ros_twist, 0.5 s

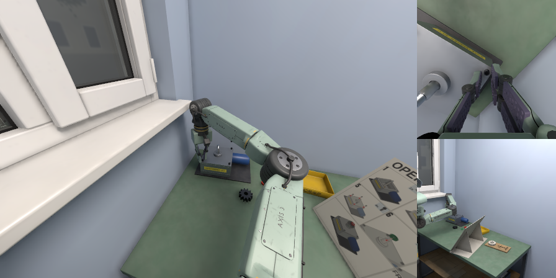R 762 223 102, 0 0 -100, -60 80 0, 16. Base. Camera 242 27 535, 82 26 -51, 30 -95 0

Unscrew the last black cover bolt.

twist: {linear: {x: 0.002, y: -0.013, z: 0.001}, angular: {x: 0.00, y: 0.00, z: -2.13}}
gripper: {position: 0.016}
cmd_vel: {linear: {x: 0.000, y: 0.000}, angular: {z: 0.000}}
